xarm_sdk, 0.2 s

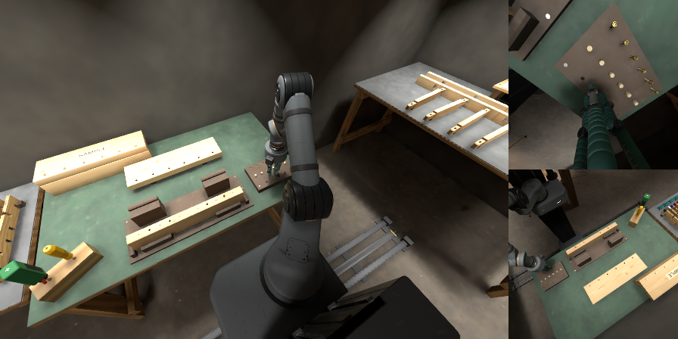R 490 -241 69, -1 0 -100, 100 0 -1, 20. Base. Camera 6 133 865, 55 -30 -78, -48 -88 0
arm.set_servo_cartesian([489.7, -241.1, 68.7, -179.7, -0.2, 90.1])
arm.set_gripper_position(135)
base.move(0.0, 0.0, 0.0)

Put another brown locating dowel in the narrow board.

arm.set_servo_cartesian([489.7, -241.1, 55.7, -179.7, -0.2, 90.1])
